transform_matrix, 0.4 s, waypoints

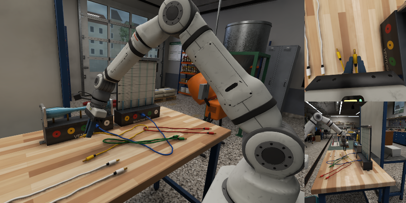R 655 123 929, 13 30 -95, 97 -25 6, 12. Camera 93 450 1237, 57 -78 -25, -80 -60 6
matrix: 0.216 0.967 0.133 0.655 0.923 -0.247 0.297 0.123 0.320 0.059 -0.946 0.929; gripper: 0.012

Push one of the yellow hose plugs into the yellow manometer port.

matrix: 0.596 0.751 0.284 0.649 0.741 -0.651 0.165 0.036 0.309 0.112 -0.945 0.969; gripper: 0.000
